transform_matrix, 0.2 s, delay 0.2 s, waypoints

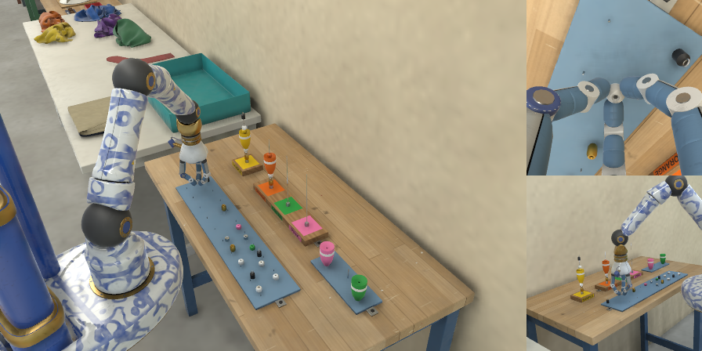R 467 212 58, 0 0 -100, 95 -32 0, 10, tips 0 -13 146, 12 7 146, -11 6 146. Base. Camera -287 -910 979, 56 60 -57, 71 -71 -5
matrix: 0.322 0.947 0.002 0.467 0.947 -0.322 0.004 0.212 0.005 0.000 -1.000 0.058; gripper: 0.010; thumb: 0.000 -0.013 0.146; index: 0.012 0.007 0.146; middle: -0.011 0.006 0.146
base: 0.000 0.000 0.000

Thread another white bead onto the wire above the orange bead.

matrix: 0.322 0.947 -0.002 0.507 0.947 -0.322 0.006 0.170 0.005 -0.003 -1.000 0.129; gripper: 0.000; thumb: 0.000 -0.004 0.142; index: -0.001 -0.001 0.138; middle: 0.002 -0.001 0.138
